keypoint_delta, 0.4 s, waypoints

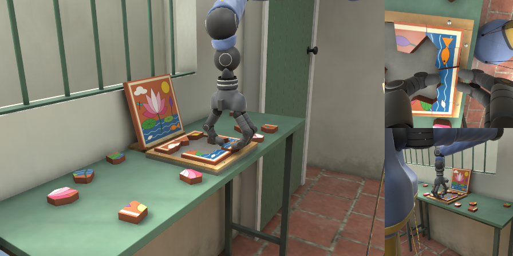R 104 351 986, 3 100 -1, 84 -3 -55, 33, tips 0 -29 159, 15 27 160, -15 26 160. Base. Camera 1189, -1 28 96, 100 2 0

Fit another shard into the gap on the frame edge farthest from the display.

R501506499513501493488501509t500508497i500494498m500494498 B500500500
